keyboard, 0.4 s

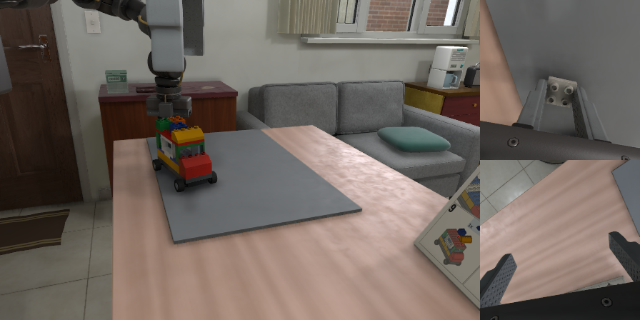R -47 22 302, 0 100 0, 2 0 100, 110. L -182 313 892, 0 100 0, 100 0 -7, 31. Base. Camera 1184, 1 38 92, 100 -2 0

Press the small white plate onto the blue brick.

L> d2 r40 s5 q1 x11
